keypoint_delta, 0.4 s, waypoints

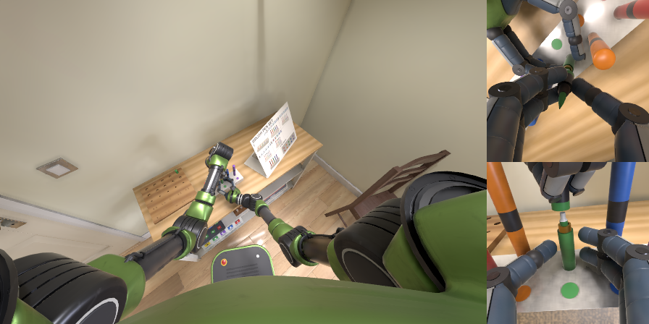R -124 874 425, -59 11 80, 81 0 59, 22, tips 0 -20 145, 12 19 147, -12 19 147. L -134 811 434, 11 99 -4, -96 12 25, 3, tips 0 11 144, 12 -9 146, -12 -9 146. Base. Camera 939, 0 84 54, 100 0 0

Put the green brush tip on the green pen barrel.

R499500500509500506493500494t500505500i500494500m500494500 L500500500504499499496500501t500491497i500510496m500509496 B500500500
